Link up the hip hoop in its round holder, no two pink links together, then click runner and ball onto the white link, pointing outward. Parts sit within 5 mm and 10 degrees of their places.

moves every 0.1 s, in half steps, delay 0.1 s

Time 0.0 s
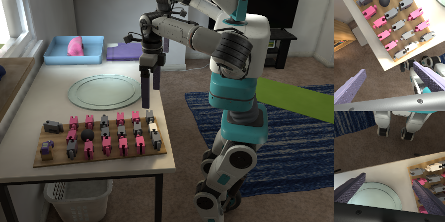C532 R500639592500600500476500403128e527584660 L490639496500600500523500597128e543572443

hold
B502500506
B508500521
B515501539
L499502497 B519501549
R497500496 B519501549
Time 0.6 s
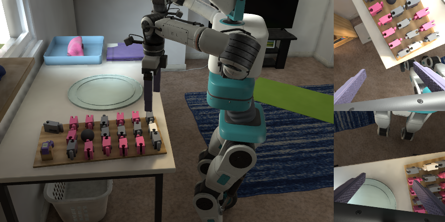C532 R494639585500600500484500401128e518584657 L492639489500600500515500599128e547572441

R501500498 B515500538
B507500519
L499498502 B501500508
R503498504 B500500510
B501500521
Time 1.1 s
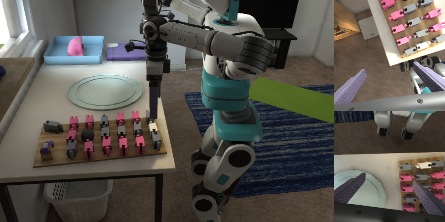C532 R487639576500600500494500400128e501584649 L495639481500600500505500600128e556573438

R498500499 B501500532
L501502498 B502500541
R501500498 B503500550
B503500558
B503500564
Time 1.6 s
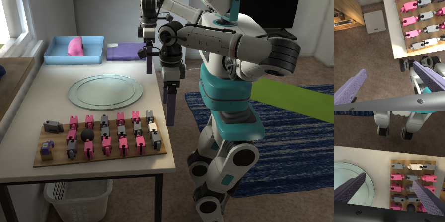C532 R485639563500600500509500400128e490584639 L507639469500600500491500600128e572573436

R501500498 L503500499 B503500569
B504500574
B504501578
B504501579
B504500579
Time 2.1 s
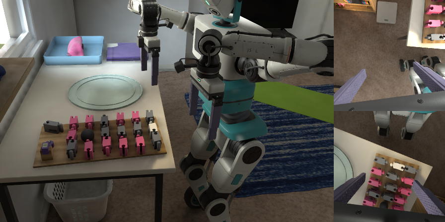C532 R487639536500600500536500407128e472584612 L534639453500600500464500593128e605573438

B504500579
B504500577
B503500573
B503500569
B503501563
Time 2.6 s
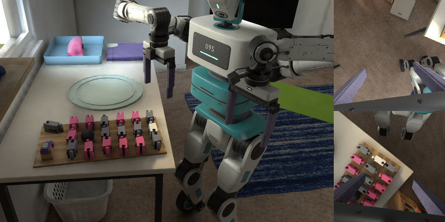C532 R497639511500600500561500421128e461584578 L566639444500600500438500579128e638573451

B503501556
R500500500 B502500549
B502500541
L497498501 B502500531
B501500521
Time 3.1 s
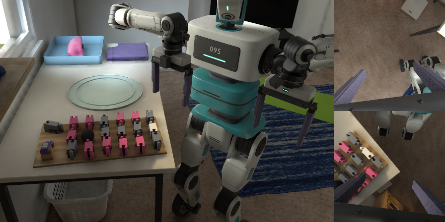C532 R508639496500600500575500434128e459584554 L588639444500600500425500566128e659573465

B500500511
R499500502
hold
hold
hold
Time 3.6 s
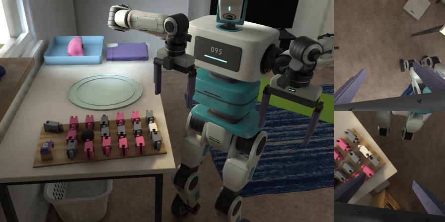C532 R509639494500600500577500436128e459584549 L591639444500600500423500563128e662572469

hold
R482520505500504500460
R462542511500510500460
R443562517500514500460
R431572520500516500500
R425574522500518500460
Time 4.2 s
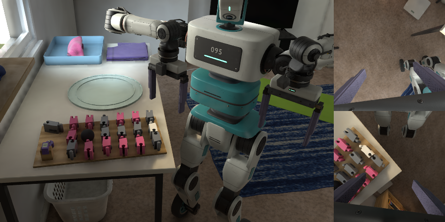C532 R502647496500600500573500432116e454589554 L591639444500600500423500563128e662572469

R423572523500518500460
R420568524500518500475
R418564523500520500500e476532555
R415560524501522503500e480526557
R410556526499522502500e484524557
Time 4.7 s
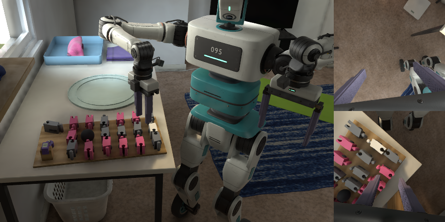C532 R481667503501600500560500420050e445600569 L591639444500600500423500563128e662572469

R407550527500522500500
R406544526500522500500
R403538527499522502500
R402530529501524503500
R399522529502524501500
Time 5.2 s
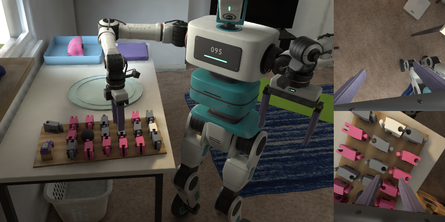C532 R455680510500600500542500409050e442607584 L591639444500600500423500563128e662572469

R398514529500524500500
R398508529499526502500
R397502530499526502500
R397500530499524502500e500494509
R395500530499524502500
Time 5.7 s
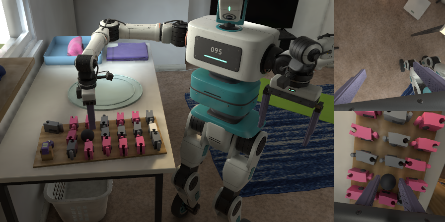C532 R427684518500600500519500402050e441609592 L591639444500600500423500563128e662572469

R396498528499524502500
R398502529502526501500
R398508529502526501500
R401514526501524503500
R416520522499520502500
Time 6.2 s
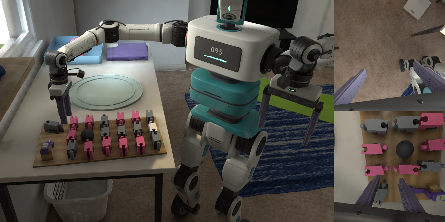C532 R399684527501600500495500400050e441610587 L591639444500600500423500563128e662572469

R437520516499514502500
R465514508501508503500
hold
R499500497
hold
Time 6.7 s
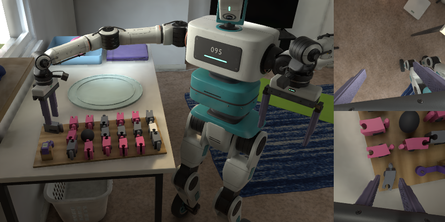C532 R385688530501600500484500401050e443613578 L591639444500600500423500563128e662572469

R500504500
R504530500
R508554497499502502500
R506554496
R501540498
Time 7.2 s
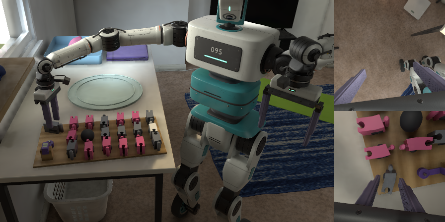C532 R386694530500600500483500401050e443616579 L591639444500600500423500563128e662572469

R500522500
R500506500
hold
R500500500500500500460
R500500500500500500460
R500500500500500500460
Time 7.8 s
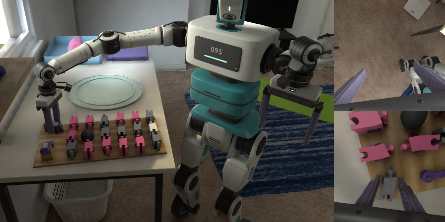C532 R386699530499600500483500402050e443618578 L591639444500600500423500563128e662572469

hold
R500500500500500500460
R500500500500500500490
R500496500500500500490
R500478500500500500490
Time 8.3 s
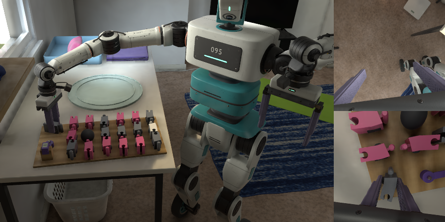C532 R386699530499600500483500402038e443618578 L591639444500600500423500563128e662572469

R500456500
R500442500
R502440505501502498500
R501450529501510498500
R500462555500520500500
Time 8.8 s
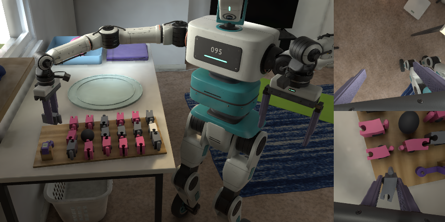C532 R386687531499600500481500402038e442613580 L591639444500600500423500563128e662572469

R500476584500528500500
R500488598498532499500
R499496604498534499500
R501498605501536498500
R501500605501536498500
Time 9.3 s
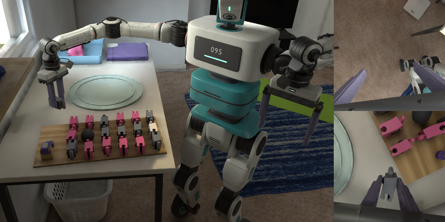C532 R386682556499600499454499411038e442610603 L591639444500600500423500563128e662572469

R501500605500536500500
R501500605500536500500
R501500605501536498500
R499508604501534498500
R500516602500534500500
